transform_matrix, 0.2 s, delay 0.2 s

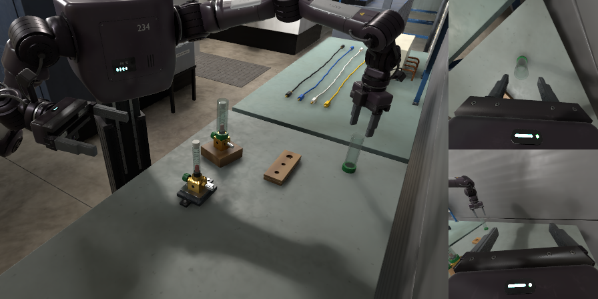R 440 -180 300, 74 66 -9, 66 -75 -5, 110. L 564 500 163, 0 0 -100, 96 -30 0, 62. Base. Camera 1009 -307 628, -68 48 -56, 57 82 2
right matrix: 0.100 0.663 0.742 0.440 0.028 -0.748 0.664 -0.180 0.995 -0.046 -0.093 0.300; gripper: 0.110
left matrix: 0.295 0.955 -0.002 0.564 0.955 -0.295 0.001 0.500 0.001 -0.002 -1.000 0.163; gripper: 0.062
base: 0.000 0.000 0.000

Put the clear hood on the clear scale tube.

right matrix: 0.098 0.663 0.742 0.438 0.027 -0.748 0.664 -0.180 0.995 -0.045 -0.091 0.301
left matrix: 0.295 0.956 0.002 0.564 0.956 -0.295 0.001 0.503 0.001 0.002 -1.000 0.123
